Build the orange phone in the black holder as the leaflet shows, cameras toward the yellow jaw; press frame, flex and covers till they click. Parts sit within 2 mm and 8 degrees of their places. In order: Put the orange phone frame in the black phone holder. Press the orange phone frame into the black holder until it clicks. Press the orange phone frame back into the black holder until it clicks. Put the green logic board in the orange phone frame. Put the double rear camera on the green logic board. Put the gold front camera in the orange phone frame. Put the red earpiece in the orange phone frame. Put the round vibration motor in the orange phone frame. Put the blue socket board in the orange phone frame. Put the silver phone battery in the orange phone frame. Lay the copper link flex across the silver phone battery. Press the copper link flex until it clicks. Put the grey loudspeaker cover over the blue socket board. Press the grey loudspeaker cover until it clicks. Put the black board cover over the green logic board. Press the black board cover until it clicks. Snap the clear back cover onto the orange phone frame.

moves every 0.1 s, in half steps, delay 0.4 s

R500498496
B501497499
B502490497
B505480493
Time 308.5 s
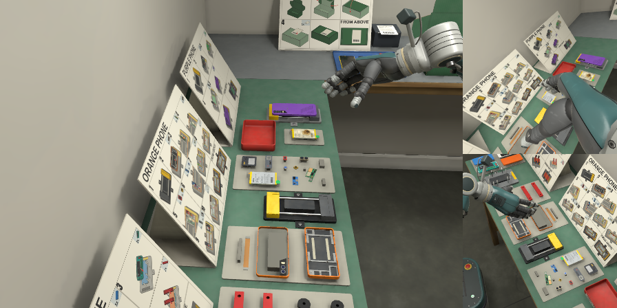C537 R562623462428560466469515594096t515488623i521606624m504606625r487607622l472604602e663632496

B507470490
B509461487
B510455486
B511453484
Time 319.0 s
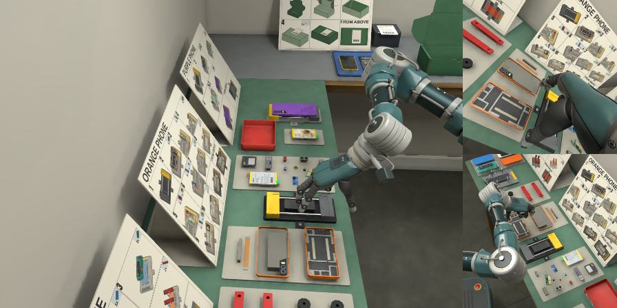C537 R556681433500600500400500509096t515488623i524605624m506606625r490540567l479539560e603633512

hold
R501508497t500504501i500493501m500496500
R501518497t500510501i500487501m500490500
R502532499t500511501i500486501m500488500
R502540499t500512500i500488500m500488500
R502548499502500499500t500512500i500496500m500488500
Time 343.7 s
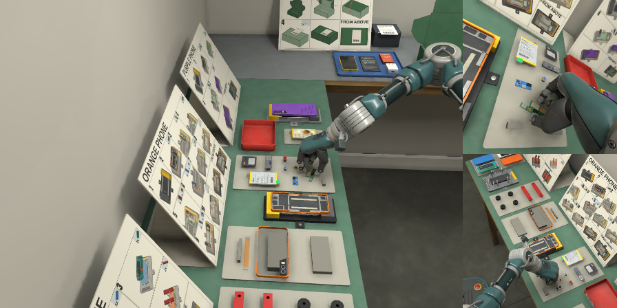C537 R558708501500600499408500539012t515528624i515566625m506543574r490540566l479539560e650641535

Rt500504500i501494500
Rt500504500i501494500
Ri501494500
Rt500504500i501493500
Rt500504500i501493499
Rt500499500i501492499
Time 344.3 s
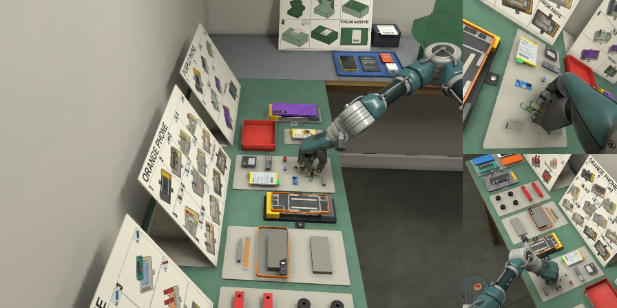C537 R558708501500600499408500539005t515532624i515562626m506543574r490540566l479539560e650641535

Rt500505498i501493497r500500499l500500499
Rt501510496i502489495m500500497r500500497l500500497
Rt501516495i502486494l501500497
Rm500500497r500500497
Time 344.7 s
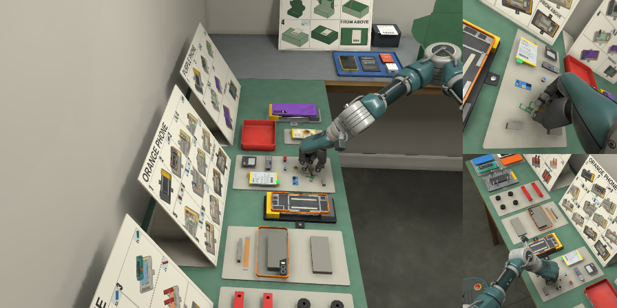C537 R558708501500600499408500539000t515535625i516557626m506543574r490540566l479539560e650641535

Rm500500497r500500497l501501498
Rm500500497l501500498
Rt502515495m500500497r500500497l500500498
Rm500500497r500500497l500500498
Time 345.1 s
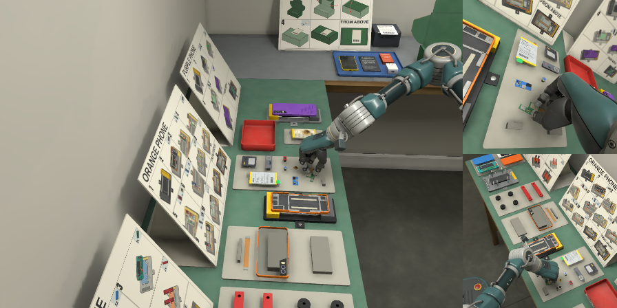C537 R558708501500600499408500539000t515534624i516555626m506543572r490540564l479539557e650641535

hold
R502494499i503486494m500500497r500501497l500501498
R502480499t502514496i503487495m500500497l500501498
R493460488498498501500i502487495
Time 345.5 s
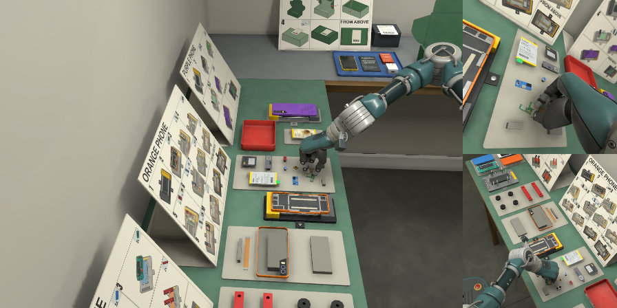C537 R558708501500600499408500539000t515534625i516555626m506543568r491540561l479540555e650641535

R480444470498494501500t502513496i501488495m500501498r499501499l500501499
R464450447498488501500l500501499e458466488
R450472427497482499500r499501499e433466481
R438492411497476499500e416472475
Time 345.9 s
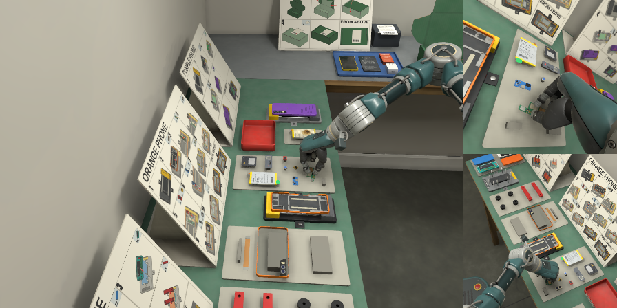C537 R558707501500600499408500539000t514534625i517555626m506544565r491541558l479541553e651641535

R433500402496474500500e408482470
R433498402497474502500e414486469
R440498410497478502500e420494466
R451504425498482504500e436498470
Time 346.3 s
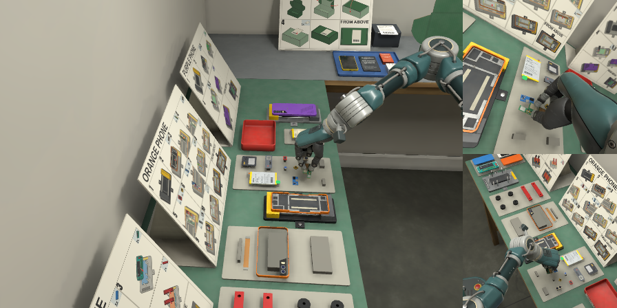C537 R552698492500600497405501532001t514534625i516555626m506545563r490542557l478542551e643635533

R465516444497486502500e452506477
R480518466497490502500e471508487
hold
R500502496
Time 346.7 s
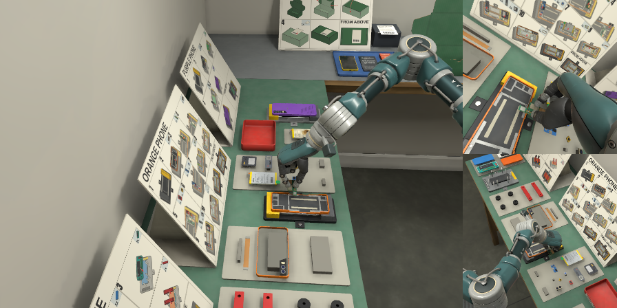C537 R539698473500600495401501515001t514534625i516555626m506545563r490542556l478542551e625632526

hold
hold
R499502498502510499500
R499506498502518499500
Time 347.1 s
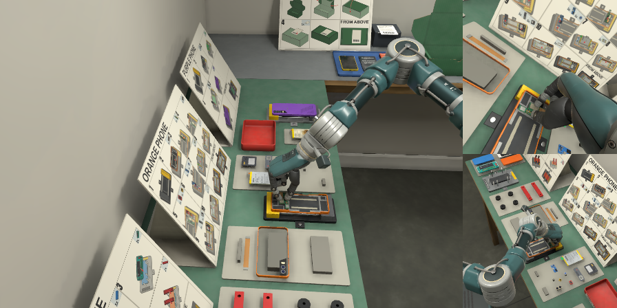C537 R534701465500600493400501507001t514534625i516555626m506545563r490542556l478542551e618632523

R501506497502514499500
hold
hold
R501500497
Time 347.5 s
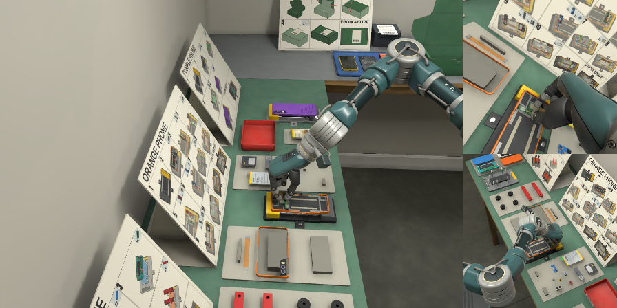C537 R534701465500600493400501509001t514534625i516555626m506545563r490542556l478542551e617632522

hold
hold
hold
hold
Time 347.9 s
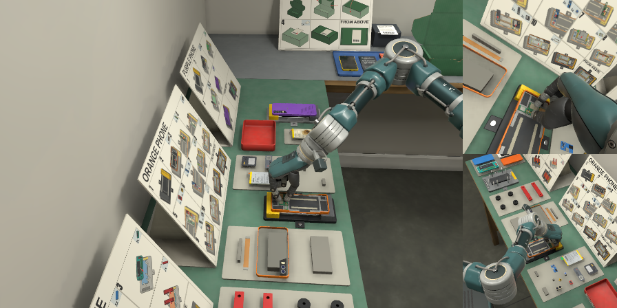C537 R534702465500600494401501516001t514534625i516555626m506545563r490542556l478542551e616632522

hold
R501488497
R503480501
R517480518
R535490540
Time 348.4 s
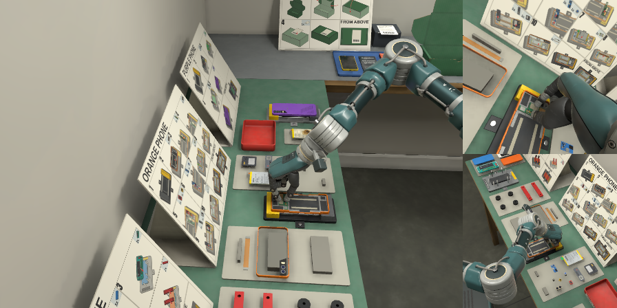C537 R534702465500600494401501515001t514534625i516555626m506545563r490542556l478542551e616632521

R558496568
R571498586e605514547
R579500590e616518543
R573502585
